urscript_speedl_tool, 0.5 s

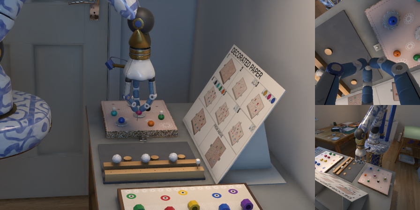R -28 574 1415, 0 100 0, 74 0 67, 7, tips 0 -10 146, 10 6 146, -11 6 146. Base. Camera 1474, 2 37 93, 100 -5 0

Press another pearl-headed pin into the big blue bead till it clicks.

speedl(in_tool([0.125, 0.019, 0.014, 0.00, 0.00, 0.00]), a=5)
rq_move(255)
set_thumb([0.000, 0.000, 0.000])
set_index([0.000, 0.000, 0.000])
set_middle([0.000, 0.000, 0.000])
set_base([0.000, 0.000, 0.000])
